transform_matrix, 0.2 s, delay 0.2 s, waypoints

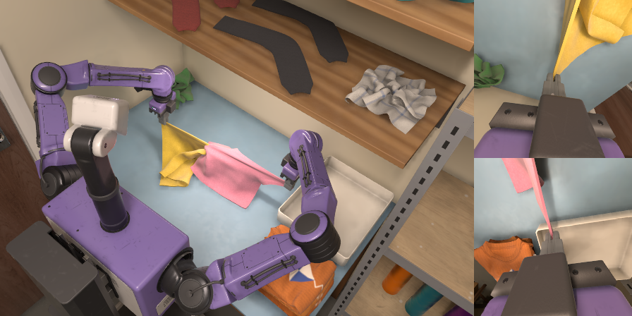R 552 -205 141, -1 9 -100, 100 -3 -1, 3. L 512 318 136, 3 12 -99, -99 -14 -4, 3. Base. Camera -197 -507 1189, 53 37 -76, 61 -79 4
right matrix: 0.034 0.999 -0.008 0.552 0.995 -0.034 0.092 -0.205 0.091 -0.011 -0.996 0.141; gripper: 0.003
left matrix: 0.143 -0.989 0.027 0.512 -0.983 -0.139 0.119 0.318 -0.114 -0.044 -0.993 0.136; gripper: 0.003
base: 0.000 0.000 0.000

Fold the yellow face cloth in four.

right matrix: 0.041 0.999 -0.004 0.555 0.998 -0.041 0.050 -0.227 0.049 -0.006 -0.999 0.141; gripper: 0.002
left matrix: 0.147 -0.989 0.021 0.511 -0.976 -0.142 0.167 0.339 -0.162 -0.045 -0.986 0.134; gripper: 0.000
base: 0.000 0.000 -0.001
